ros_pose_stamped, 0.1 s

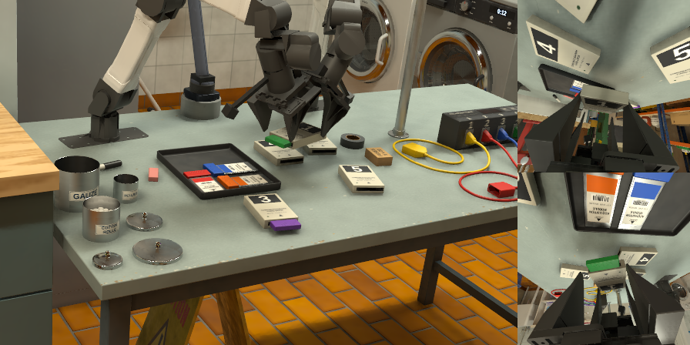R 415 -91 110, -7 46 -89, -99 -17 -1, 72. L 392 25 97, 9 -60 -79, 99 15 -1, 70. Camera 1700 -1182 714, -71 59 -38, 60 79 10
right_pose: {position: {x: 0.4148, y: -0.0905, z: 0.1104}, orientation: {x: -0.743, y: 0.626, z: 0.178, w: 0.159}}
right_gripper: {position: 0.0718}
left_pose: {position: {x: 0.3918, y: 0.0252, z: 0.0970}, orientation: {x: 0.615, y: 0.720, z: -0.213, w: 0.242}}
left_gripper: {position: 0.0697}

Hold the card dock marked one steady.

right_pose: {position: {x: 0.4150, y: -0.0874, z: 0.1006}, orientation: {x: -0.745, y: 0.621, z: 0.181, w: 0.163}}
left_pose: {position: {x: 0.3917, y: 0.0251, z: 0.0970}, orientation: {x: 0.614, y: 0.720, z: -0.213, w: 0.242}}
left_gripper: {position: 0.0597}
